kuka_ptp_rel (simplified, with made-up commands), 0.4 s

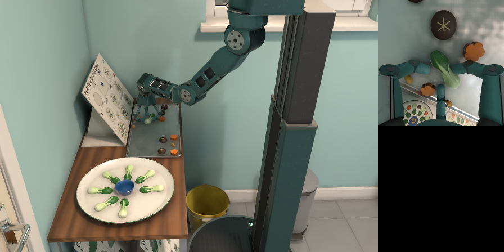R joints 42 32 56 -29 -59 -132, 443 -384 2, 0 0 -100, -15 99 0, 48, tips 0 -33 136, 28 16 136, -28 16 136. Torso joints 690. Base. Camera 300 1148 935, -3 -84 -54, -100 3 1

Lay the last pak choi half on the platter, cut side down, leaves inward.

PTP_REL {A1 -0.26, A2 1.66, A3 -3.63, A4 -0.72, A5 1.56, A6 1.38}
GRIP(46.5)
SET_thumb({thumb_x 0.0, thumb_y 2.4, thumb_z 1.1})
SET_index({index_x -2.1, index_y -0.9, index_z 0.7})
SET_middle({middle_x 2.1, middle_y -1.0, middle_z 0.3})
